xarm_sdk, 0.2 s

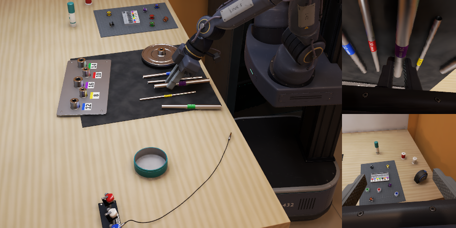R 356 -292 330, 91 -6 -40, -1 -99 12, 110. L 496 268 25, 55 6 -83, -11 99 0, 15. Camera 599 1550 945, -6 -77 -63, -100 8 0
right.set_servo_cartesian([356.0, -292.4, 329.9, 163.1, -65.3, 14.6])
right.set_gripper_position(850)
left.set_servo_cartesian([496.0, 267.6, 25.3, 179.9, 33.6, -173.9])
left.set_gripper_position(116)

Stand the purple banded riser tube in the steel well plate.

right.set_servo_cartesian([355.7, -292.6, 330.0, 163.1, -65.3, 14.6])
left.set_servo_cartesian([506.1, 266.8, 49.9, 174.7, 34.2, -183.3])
left.set_gripper_position(0)
